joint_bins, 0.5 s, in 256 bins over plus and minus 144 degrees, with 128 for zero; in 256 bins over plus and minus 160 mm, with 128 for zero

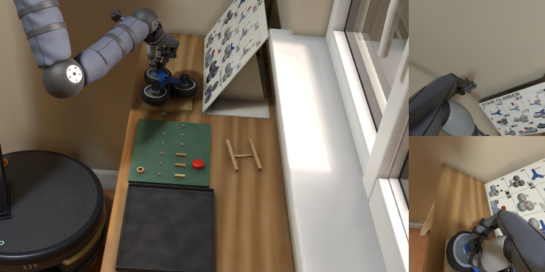R joints 13 37 -42 113 37 -58 0, 424 -107 839, -1 1 -100, 68 73 1, 18, tips 15 30 124, 24 62 125, 6 64 125, -10 43 56, -22 41 51. L joints 87 -7 -36 71 26 -115 41, 610 -23 1313, 0 0 -100, -100 0 0, 96, tips 15 12 123, 21 -106 124, 4 -106 125, -13 -107 122, -28 -104 102. Torso joints 782. Camera 110 -1605 1815, 24 74 -63, 97 -24 8

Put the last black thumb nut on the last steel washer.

118 107 132 130 82 106 169 9 128 128 128 128 128 128 128 128 128 128 128 128 128 128 128 128 128 128 128 128 128 128 255 128 128 128 128 128 128 128 128 128 128 128 128 128 128 128 128
